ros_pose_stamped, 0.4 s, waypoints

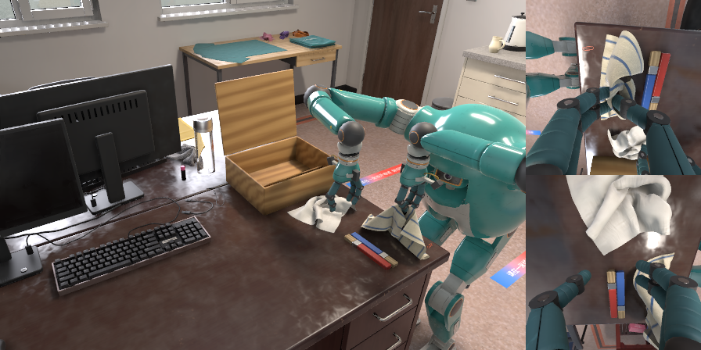R 482 -114 109, -1 0 -100, -100 -2 1, 63, tips 0 -41 146, 12 39 147, -12 39 147. L 363 28 130, 1 0 -100, 100 1 1, 0, tips 0 5 143, 12 -8 146, -12 -8 146. Base. Camera 1256 599 810, -48 -72 -51, -83 55 1
right_pose: {position: {x: 0.4816, y: -0.1142, z: 0.1092}, orientation: {x: 0.715, y: -0.699, z: -0.001, w: 0.002}}
right_gripper: {position: 0.0630}
right_thumb: {thumb_x: 0.0000, thumb_y: -0.0407, thumb_z: 0.1457}
right_index: {index_x: 0.0115, index_y: 0.0393, index_z: 0.1469}
right_middle: {middle_x: -0.0115, middle_y: 0.0395, middle_z: 0.1465}
left_pose: {position: {x: 0.3631, y: 0.0276, z: 0.1298}, orientation: {x: 0.703, y: 0.711, z: 0.000, w: 0.003}}
left_gripper: {position: 0.0000}
left_thumb: {thumb_x: 0.0000, thumb_y: 0.0052, thumb_z: 0.1429}
left_index: {index_x: 0.0115, index_y: -0.0081, index_z: 0.1460}
left_middle: {middle_x: -0.0115, middle_y: -0.0075, middle_z: 0.1456}
base: {forward: 0.0000, left: 0.0000, turn_left: 0.000}

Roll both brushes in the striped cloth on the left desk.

right_pose: {position: {x: 0.4860, y: -0.1076, z: 0.1072}, orientation: {x: 0.715, y: -0.699, z: 0.002, w: 0.002}}
right_gripper: {position: 0.0694}
right_thumb: {thumb_x: 0.0000, thumb_y: -0.0439, thumb_z: 0.1457}
right_index: {index_x: 0.0115, index_y: 0.0433, index_z: 0.1469}
right_middle: {middle_x: -0.0115, middle_y: 0.0432, middle_z: 0.1465}
left_pose: {position: {x: 0.3498, y: 0.0292, z: 0.1298}, orientation: {x: 0.698, y: 0.716, z: -0.001, w: 0.003}}
left_thumb: {thumb_x: 0.0000, thumb_y: -0.0058, thumb_z: 0.1375}
left_index: {index_x: 0.0115, index_y: 0.0033, index_z: 0.1411}
left_middle: {middle_x: -0.0115, middle_y: 0.0034, middle_z: 0.1406}
base: {forward: 0.0000, left: -0.0009, turn_left: 0.000}
